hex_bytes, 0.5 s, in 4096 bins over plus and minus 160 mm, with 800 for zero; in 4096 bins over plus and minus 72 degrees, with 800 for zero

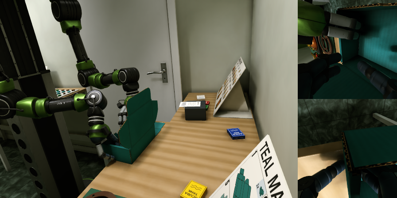R -199 424 616, 32 95 -4, 43 -11 90, 5, tips 0 -11 144, 12 11 146, -12 12 146. L -134 335 672, -24 64 -73, 41 75 52, 26, tips 0 25 147, 12 -18 147, -12 -18 147. Base. Camera 1247, -4 31 95, 99 13 0

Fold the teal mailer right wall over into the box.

8048017FC800800800FFF8008008008008008008008008009A9AD19A96AB7B086BD70800800800800800800800800800800800800
